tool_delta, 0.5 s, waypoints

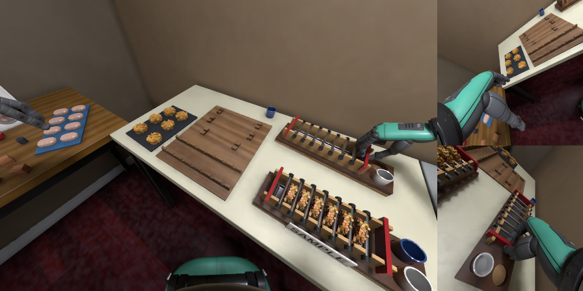R 467 357 284, 0 100 2, -78 -1 63, 5, tips 14 37 124, 17 56 125, 5 56 125, -10 43 56, -22 42 51. L -403 203 191, 1 100 0, -41 0 -91, 96, tips 15 12 123, 21 -106 124, 4 -106 125, -13 -107 122, -28 -104 102. Base. Camera 423, 0 74 67, 100 0 0

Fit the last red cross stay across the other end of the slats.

R499500501500500500509t500495499i501503500m500505500r500499502l500499500 L500499500 B500500500
